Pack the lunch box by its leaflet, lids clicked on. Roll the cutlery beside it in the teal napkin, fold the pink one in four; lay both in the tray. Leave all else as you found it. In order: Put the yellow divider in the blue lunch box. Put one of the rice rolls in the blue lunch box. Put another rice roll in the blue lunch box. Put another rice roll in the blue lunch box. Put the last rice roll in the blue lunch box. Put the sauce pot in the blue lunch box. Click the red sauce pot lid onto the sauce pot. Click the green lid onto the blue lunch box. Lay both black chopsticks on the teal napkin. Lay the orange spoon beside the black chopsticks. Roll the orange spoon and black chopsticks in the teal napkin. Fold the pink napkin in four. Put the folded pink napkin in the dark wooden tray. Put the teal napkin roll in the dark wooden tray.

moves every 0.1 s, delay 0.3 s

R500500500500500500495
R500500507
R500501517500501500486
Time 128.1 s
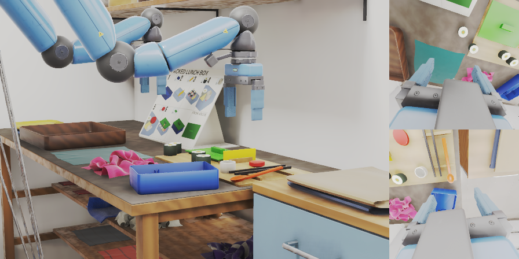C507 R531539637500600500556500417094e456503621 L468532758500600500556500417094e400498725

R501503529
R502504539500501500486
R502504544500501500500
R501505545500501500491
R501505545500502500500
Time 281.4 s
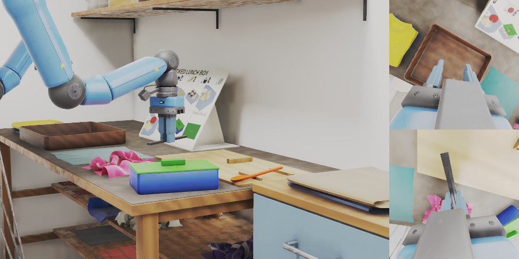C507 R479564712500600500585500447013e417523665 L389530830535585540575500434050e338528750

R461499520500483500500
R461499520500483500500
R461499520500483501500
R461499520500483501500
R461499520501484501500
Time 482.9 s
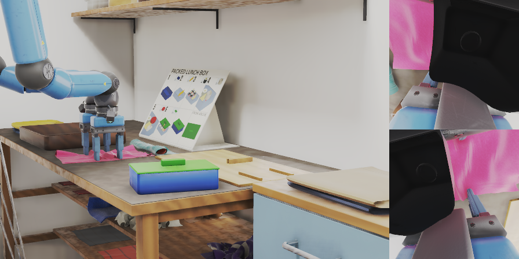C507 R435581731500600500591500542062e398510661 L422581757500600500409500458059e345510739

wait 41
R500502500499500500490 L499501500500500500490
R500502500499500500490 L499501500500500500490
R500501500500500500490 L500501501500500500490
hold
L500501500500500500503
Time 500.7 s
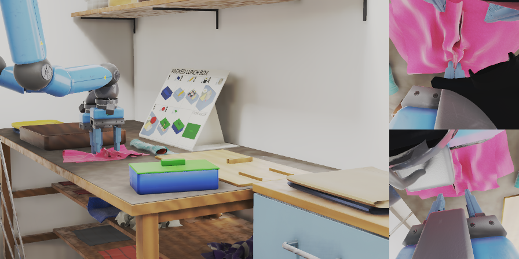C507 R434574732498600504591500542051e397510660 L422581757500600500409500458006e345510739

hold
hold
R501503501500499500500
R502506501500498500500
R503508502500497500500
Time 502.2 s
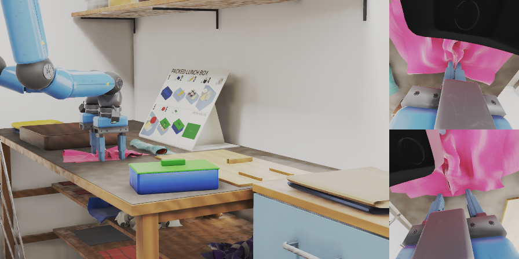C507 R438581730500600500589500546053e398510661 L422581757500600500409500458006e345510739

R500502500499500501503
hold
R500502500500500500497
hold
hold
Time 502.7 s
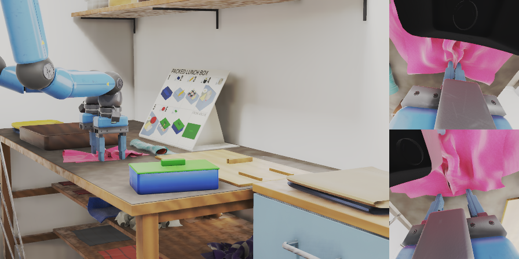C507 R438581730500600500589500546056e399510661 L422581757500600500409500458006e345510739

R500502499499500500492
hold
hold
R499502499
R499502499499499501490
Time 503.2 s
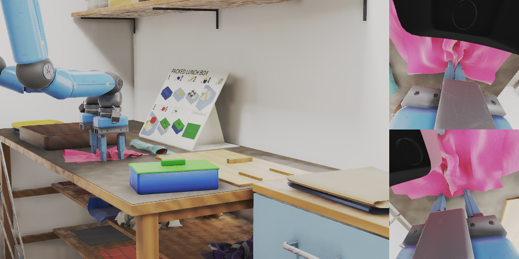C507 R438581730501600501589499546046e398510661 L422581757500600500409500458006e345510739

R499502499499499501490
R499502499500500501504
hold
R499502499499500500494
hold
R499502499499500500490
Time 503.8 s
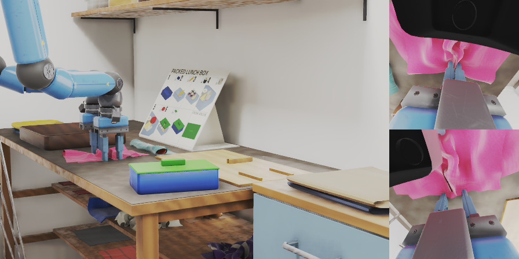C507 R438581730500600501588500547036e399510661 L422581757500600500409500458006e345510739

R500502500499500501490
hold
R499502499 L500501500500500500495
R499502499500500500492
R499502499500500500490
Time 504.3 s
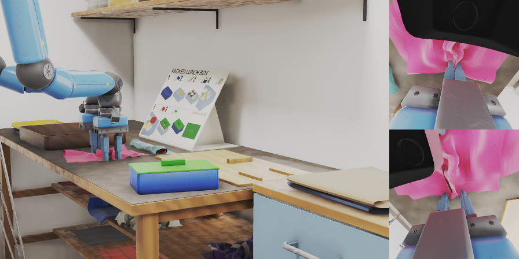C507 R438581730500600500589500547030e399510661 L422581757500600500409500458006e345510739

R499502499499500500490
hold
hold
hold
R499502499500500501503
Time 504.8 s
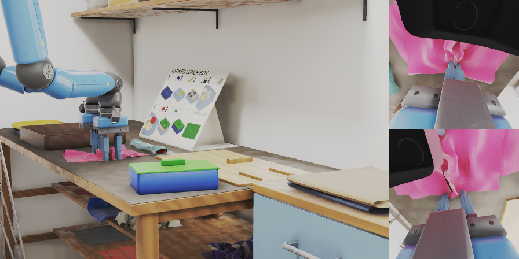C507 R438581730500600501589499546030e398510661 L422581757500600500409500458004e345510739

hold
hold
R500502499499500500490
R500502499499500500490
R500502499499500500490
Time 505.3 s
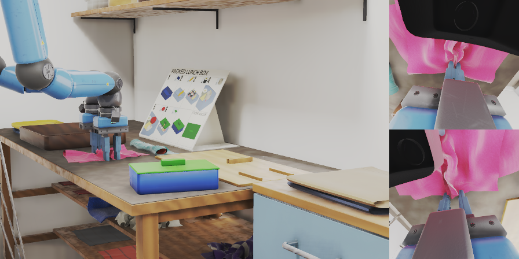C507 R438581730500600501589500546023e398510661 L422581757500600500409500458004e345510739

hold
hold
R499502499
R499502499499500501493
R499502499499500501493
R500502499500500500503
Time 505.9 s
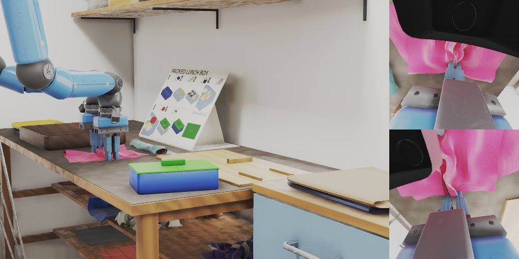C507 R438581730501600501589499546014e399510661 L422581757500600500409500458004e345510739

R500502499500500500495
hold
hold
hold
hold
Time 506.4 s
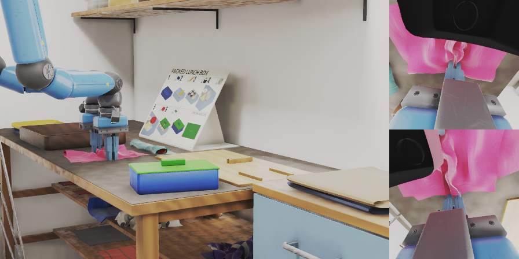C507 R438581730500600501589500546008e398510661 L422581757500600500409500458004e345510739

hold
R500500500 L500500500
R500498500 L500498500
R500496500 L500496501
R500494500 L500494501
R500493500 L499492500
R500491499 L499491499
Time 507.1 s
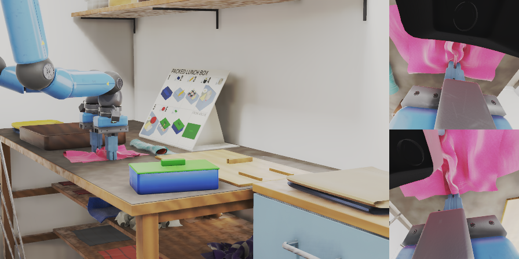C507 R438580730500600500589500546002e398510661 L422580757500600500409500458004e345511739

R500489499 L500489500
R500487500 L500486500
R500486500 L500485500
R500485500 L500486500
R499485500 L500486500
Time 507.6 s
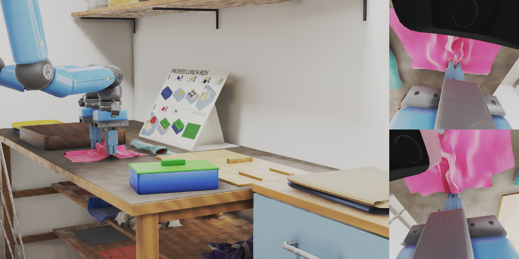C507 R438575730500600500589500546002e398510660 L421575758500600500409500458004e344511738

R499487500 L501486500
R500490500 L500489500
R501492500 L500493500
L500497500
R500499500
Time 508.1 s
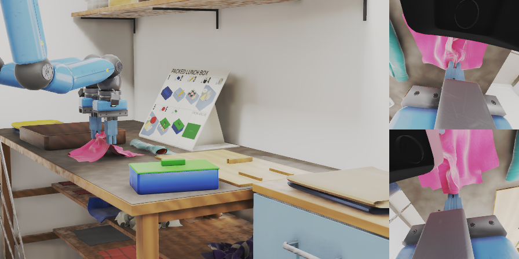C507 R437568729500600500589500546002e398510660 L422567758500600500409500458004e344511738

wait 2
R499499500 L500499500
R499495501 L500495501500499500500
R500490502500500499500 L500490502
R500485503 L500485504500499499500
R500481504501500499500 L499481505501498498500
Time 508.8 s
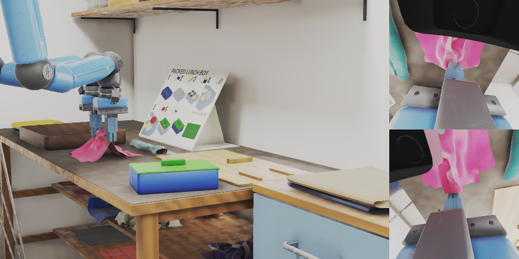C507 R438566730500600500589500546002e398510660 L422566758500600500409500458004e344511738

R500479504501500498500 L499479505
R500480504 L500479505501498499500
R500480505501500499500 L501480506501498499500
R500479505501500498500 L501480507501498498500
R501480506501500497500 L501480508501499498500
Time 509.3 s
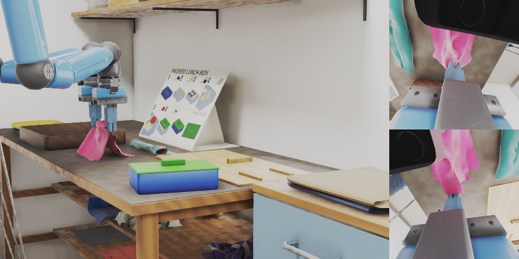C507 R438558731502600501589497546002e398510661 L421558760502600501410502456004e344511739

R501481508501500497500 L500481509502499497500
R501482509502500497500 L500482510502500496500
R501482510502500496500 L501482511502500496500
R501481511502500495500 L502482511502500496500
R502482511503500495500 L502482511503500496500
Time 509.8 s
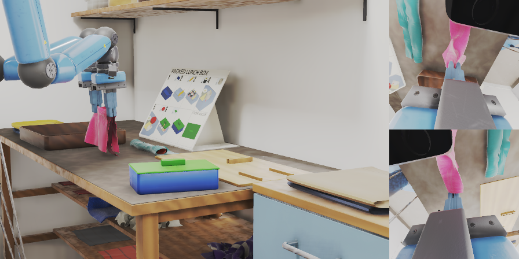C507 R438547735506600503588493546002e399509664 L422546764506600504412507453004e345510739

R502482510503500496500 L501482512503500496500
R501482510502500496500 L501482511502500496500
R501486508501500497500 L501486509502500496500
R501491505501500498500 L501491506
R501495503 L500495503501500499500
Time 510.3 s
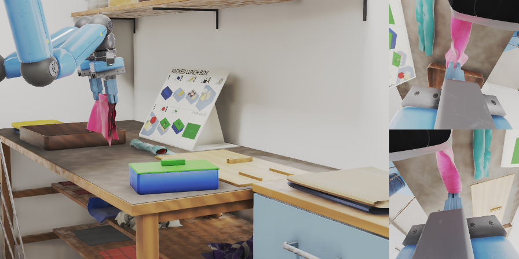C507 R439537740514599508587483546002e400508668 L423537770514599508413516454004e345510741

hold
hold
hold
hold
hold
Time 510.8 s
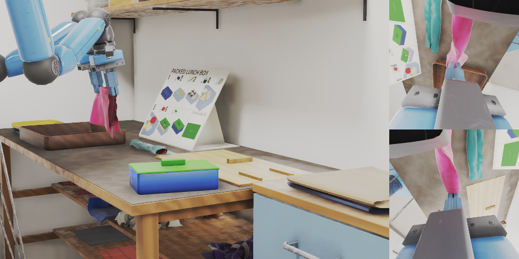C507 R439532743518598509587480545002e400507671 L423532773518598510413521455004e346510741

hold
hold
hold
hold
hold
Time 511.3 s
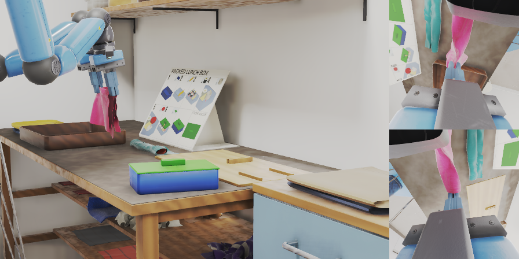C507 R439532743518598509587480545002e400507671 L423532773518598510413521455004e346510741

hold
hold
hold
R499498502501500499500 L500498502500500499500
R499496505501500498500 L499496505
R498494507501500498500 L498494507501500498500
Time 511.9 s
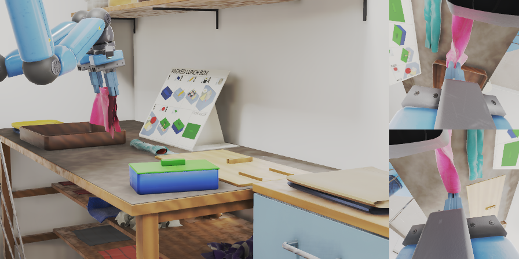C507 R439532743518598509587480545002e400507671 L423532773518598510413521455004e346510741

R497493509501500497500 L498492509502499497500
R497492509501500497500 L498492510502499497500
R498492509501500498500 L498493509502500498500
R499494507501500498500 L498494507501500498500
R499496504501500498500 L499495505501500498500
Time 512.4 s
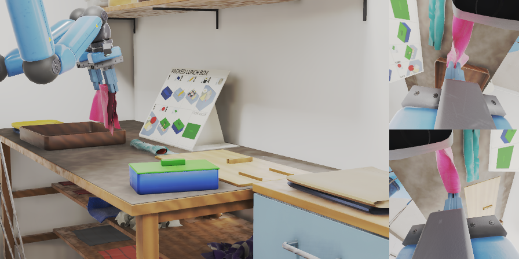C507 R438529747522597511586475545002e400507673 L422529777522597512415525454004e345510742

R499498502
hold
hold
hold
hold
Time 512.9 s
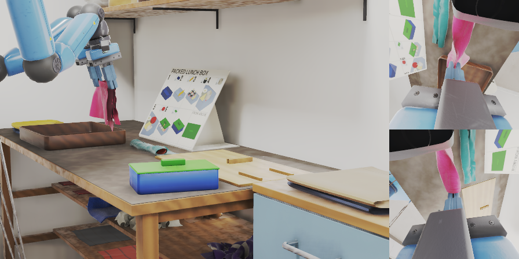C507 R438527750524596513585472544002e400506674 L422527779524596513415528455004e345510742

hold
hold
hold
hold
hold
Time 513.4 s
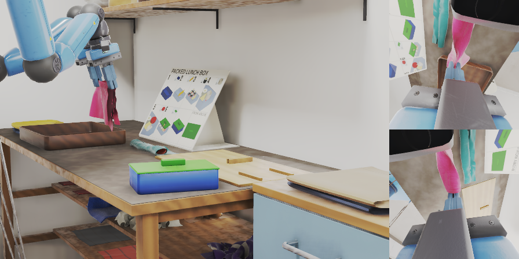C507 R438527749524596513585473545002e400506675 L422527779524596513415528455004e345510742

hold
hold
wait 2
B500503500
B500510500
B500520500
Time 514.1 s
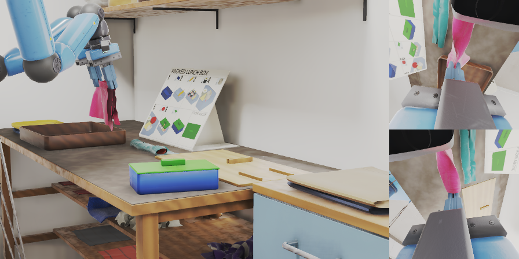C507 R438527749524596513585473545002e400506674 L422527779524596513415528455004e345510742

B500530500
B500539500
B500545500
B500550500
B500552500
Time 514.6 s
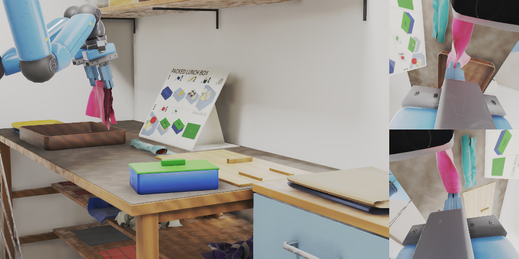C507 R433527757524596513585473544002e395506681 L417527787524596514415528455004e341510748

B500553500
B500551500
B500549500
B500544500
B500537500
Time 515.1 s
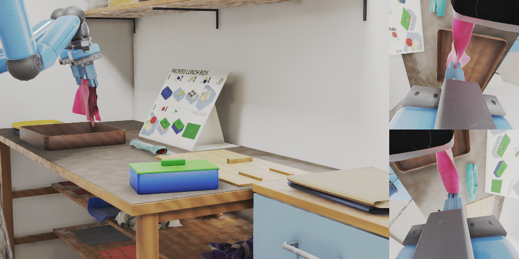C507 R415527784524596513585473545002e377506709 L399527814524596513415528455004e322510776

B500529500
R502499497 B500521500
B500511500
hold
L501499498
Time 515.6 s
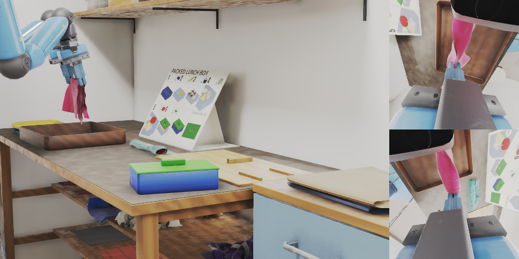C507 R404527800525596512585472545002e368506723 L389527830525596513415528455004e313510791

hold
hold
hold
hold
B500500500
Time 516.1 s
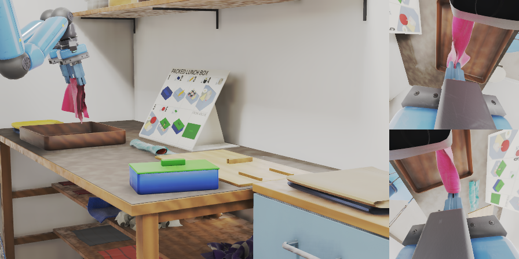C507 R404527800524596513585473544002e366506725 L389527830524596513415528455004e311510793

hold
hold
hold
hold
hold
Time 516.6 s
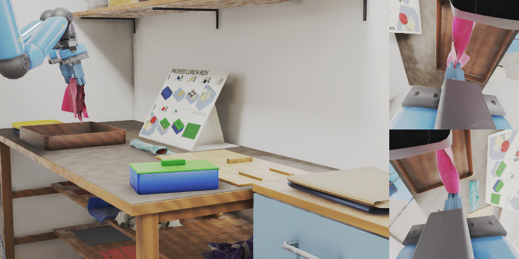C507 R404527800524596513585473545002e366506725 L388527830524596513415528455004e311510793

hold
hold
hold
hold
R502503505 L502502505
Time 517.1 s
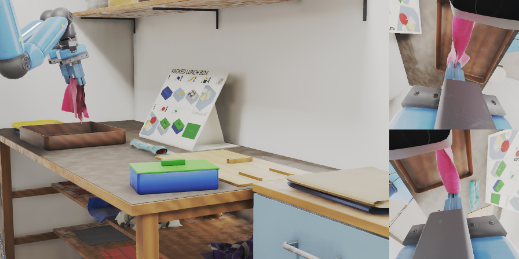C507 R404527800524596513585473545002e366506725 L388527830524596513415528455004e311510793

R505506511 L505506511
R507508517 L507509517
R509510521 L509511522
R510512522 L510512523
R510512522 L510512522
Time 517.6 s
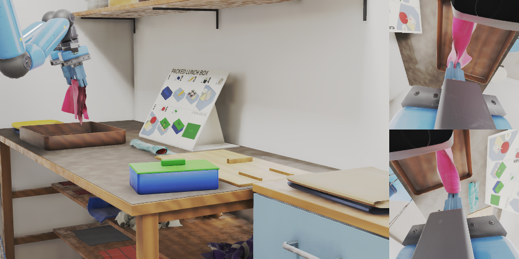C507 R406529803524596512585473545002e367506727 L390529833524596513415528455004e312510794

R509513521 L509513521
R508514519 L509514519
R506516514 L506516514
R504518508 L503517508
R501518503 L500518503
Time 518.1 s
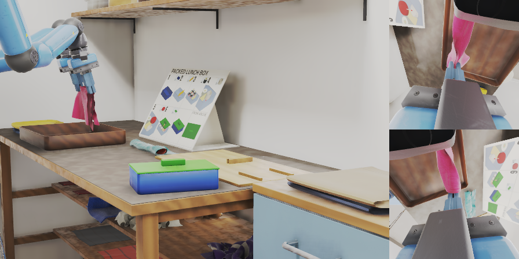C507 R411536815524596512585473545002e370502735 L395536845524596513415527455004e317508798

R498518499 L498519499
R495517497 L496517497
R494515497 L494514497
R492513496 L492512496
R491511495 L491511495
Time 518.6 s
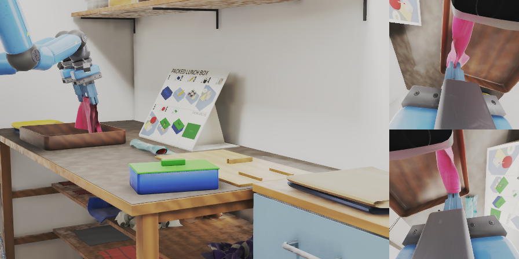C507 R412546818524596512585473545002e371501737 L396546848524596513415527455004e317508799

R490510495 L490511495
R490510495 L490510495
R490510494 L490510495
R490509494 L490509495
R490509494 L489509494499500500500
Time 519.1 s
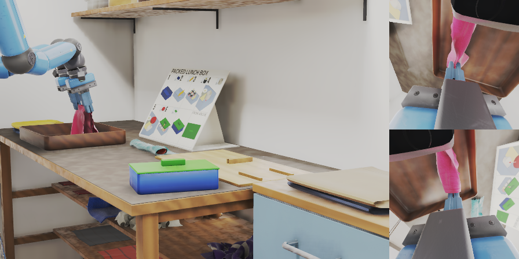C507 R407553816524596513585472544002e368503733 L391553846524596513415528455004e312510796

R489510494 L489510494
R489509494500499501500 L490510494
R490509494 L490509494500500501500
R490510494499500501500 L489509494
R489509494 L489509494
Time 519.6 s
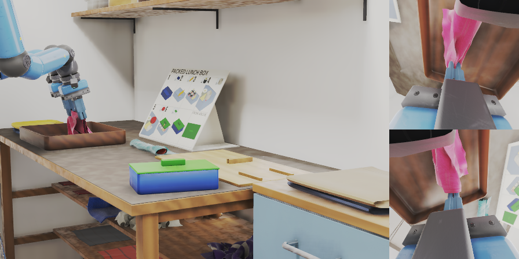C507 R401558813524596513585473545002e365505729 L386559843524596512415527455004e306511792

R491506496 L492507496
R495504497 L494504497
R498502498
hold
R500500500 L500500500
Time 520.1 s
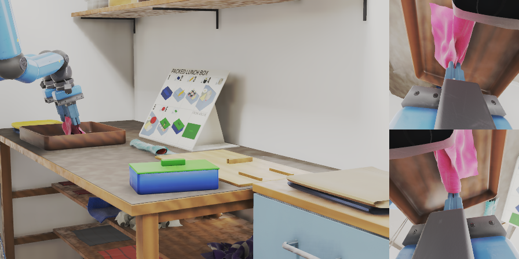C507 R396563810523597512585474545002e363506726 L380563840523596512415526455004e301512789

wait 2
L500500500
R498500500 L499500499
R496500498 L496501498500500501500
R493501496 L493501496
R490502494500500501500 L490502494499500501500
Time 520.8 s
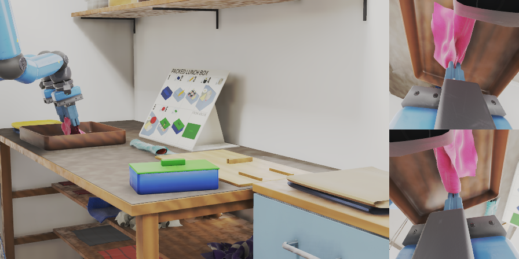C507 R396563810523597512585474545002e363507725 L380563840523596512415526455004e300512788

R488503493499500501500 L487502493
R487503493499500501500 L487502493
R488502493 L488503493500500501500
R488503493499500501500 L488503494499500502500
R488504493499500502500 L488503494
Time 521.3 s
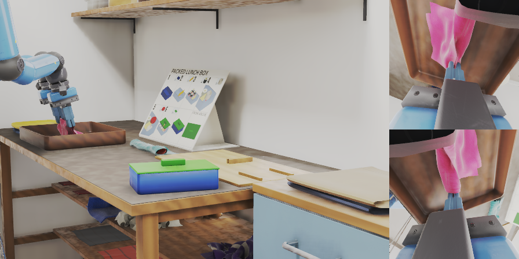C507 R391565807522597511586475545002e361508722 L375564837522597511414525455004e295512785

R489504494 L489504495
R490504495499500501500 L490505495499500501500
R491504495499500501500 L491504495499500502500
R492504495499500502500 L492504495
R492504496 L492505496500500502500
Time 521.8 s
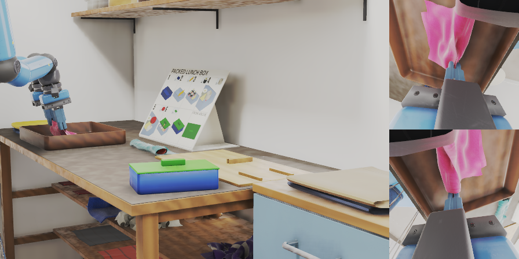C507 R385566804520597510586478545002e360509719 L369566834520597510414523455004e292512782

R492505496499500502500 L492505496499500502500
R492505496 L492504496
R493504496 L492504496499500501500
R494503497500500501500 L494503497
R497502498 L497502498500500501500
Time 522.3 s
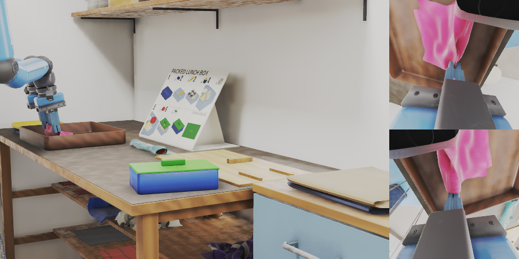C507 R380569802517598509587481546002e359509718 L365569832517598509413519454004e289511781

R499501499
L500500500
hold
hold
R499501499 L498501499
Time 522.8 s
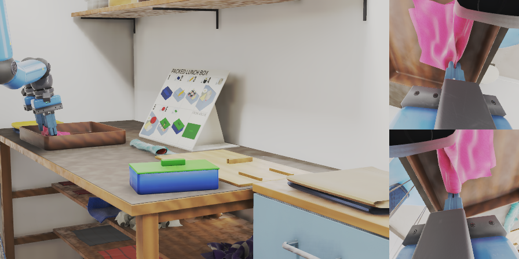C507 R378570800516598508587482546002e358509716 L362570830515598508413517454004e288511780

R498503499499500501500 L497503498
R496505498 L496505498500500501500
R496506497 L496506498499500501500
R496507497500500501500 L497507498
R497507498 L497507498500500501500
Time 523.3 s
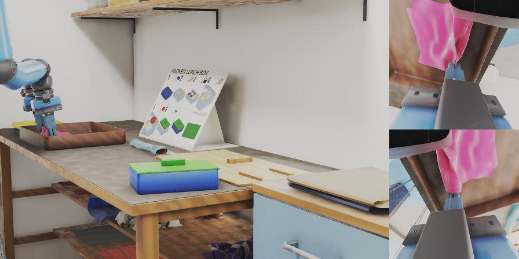C507 R377571800515599507587483546002e358509716 L361572830515599508413517454004e287511779

R498507499499500501500 L498507499500500501500
R498507499499500501500 L499507500499500501500
R499505500 L499506500
R499504500500500501500 L499504500
hold
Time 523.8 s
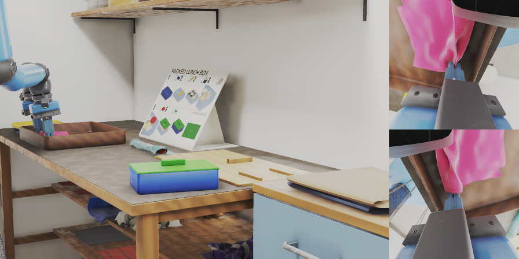C507 R375575799513599507587485546002e358509716 L359576829513599507412515454004e287511779

hold
hold
R500501500500500500518 L500501500500500501516
hold
L500501500
hold
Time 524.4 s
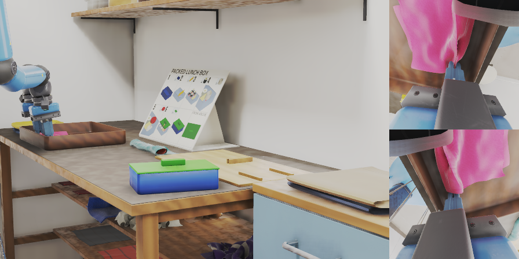C507 R375577799512599507588486546002e358509716 L359577829513599506412514454004e287511779

hold
hold
hold
R500497500 L500497500
R500493500 L500493500
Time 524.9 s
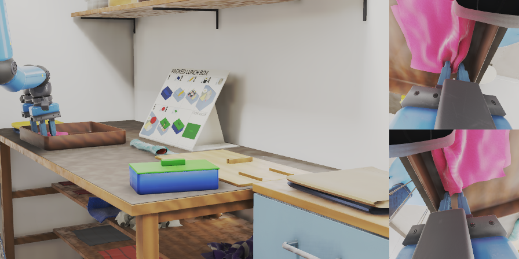C507 R375577799512599507588486546020e358509716 L359577829512599506412514454020e287511779

R500489499 L500489500
R500487499 L499487499
R499487500 L499487499
R499487500 L500487500
R500487500 L501486501
